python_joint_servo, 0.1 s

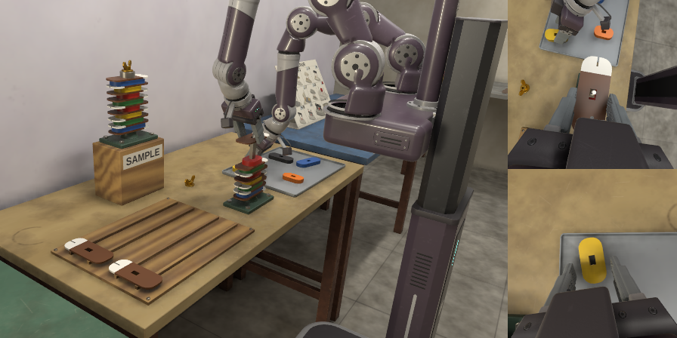R joints -19 59 25 96 11 -30 0, 482 -68 822, 49 7 -87, 14 -99 0, 57. L joints 13 28 23 119 -117 -36 17, 354 139 990, 0 -53 -85, -100 0 0, 49. Torso joints 804. Base. Camera -276 1169 1347, 48 -80 -35, -84 -53 7
right.servo_j([-0.327, 1.036, 0.442, 1.675, 0.189, -0.526, 0.000])
right.gripper.move(0.057)
left.servo_j([0.231, 0.491, 0.399, 2.079, -2.043, -0.623, 0.293])
left.gripper.move(0.049)
torso.move(0.804)
base.move(0.000, 0.000, 0.000)

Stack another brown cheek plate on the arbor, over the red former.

right.servo_j([-0.328, 1.060, 0.443, 1.654, 0.187, -0.532, 0.002])
left.servo_j([0.230, 0.544, 0.446, 2.031, -1.974, -0.600, 0.211])
left.gripper.move(0.039)
